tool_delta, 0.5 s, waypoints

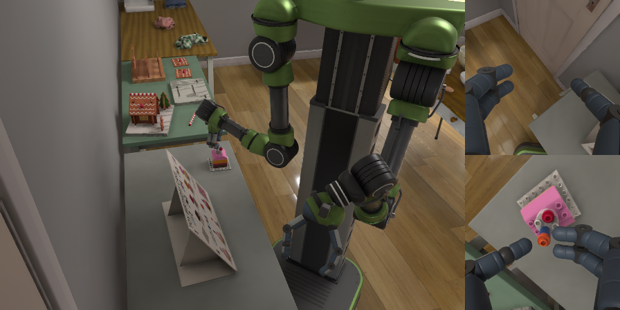R -67 991 1440, 4 100 8, -34 9 -94, 22, tips 0 -20 129, 12 19 130, -12 19 130. L 161 685 551, -37 71 -60, -88 -6 47, 71, tips 0 44 145, 12 -44 146, -12 -44 146. Base. Camera 1843, 0 59 81, 100 0 0

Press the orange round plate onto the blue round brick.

R497496464499499500536t500479511i500521511m500522511 L500500500t500500500i500500500m500500500 B500500500
